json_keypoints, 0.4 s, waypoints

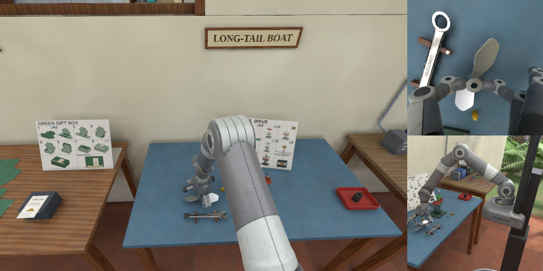R 622 147 25, 6 3 -100, 92 39 7, 24, tips 0 -27 157, 30 116 164, 0 21 159, -30 114 165. Base. Camera 26 154 926, 78 -2 -63, -3 -100 0
{"arm": {"points": [614.3, 143.5, 144.9, 601.4, 138.3, 23.7, 642.0, 155.5, 26.7], "thumb": [0.0, -27.1, 157.4], "index": [30.3, 115.7, 164.3], "middle": [0.0, 20.5, 159.0], "ring": [-30.3, 114.4, 165.5]}, "base": [0.0, 0.0, 0.000]}

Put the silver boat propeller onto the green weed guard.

{"arm": {"points": [605.7, 115.8, 204.6, 599.8, 113.5, 83.9, 626.7, 124.9, 85.9], "thumb": [0.0, -20.5, 154.7], "index": [30.3, 103.4, 172.5], "middle": [0.0, 9.7, 154.6], "ring": [-30.3, 101.5, 173.7]}, "base": [0.0, 0.0, -0.001]}
